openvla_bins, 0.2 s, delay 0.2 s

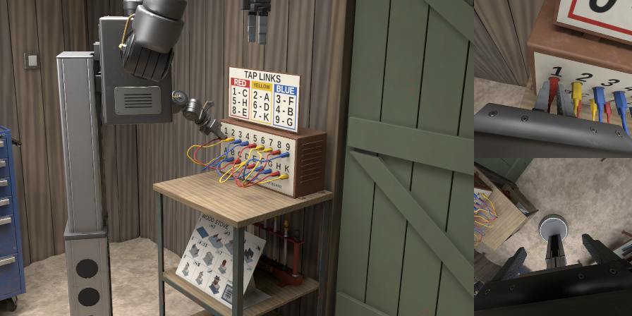R 55 -332 1502, -1 97 26, 20 26 -95, 110. L -69 -96 2404, 57 51 64, 65 21 -73, 15. Base. Camera 1510, 2 -97 -26

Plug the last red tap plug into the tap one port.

128 128 128 128 128 128 255 121 130 122 126 127 129 61 128 128 128
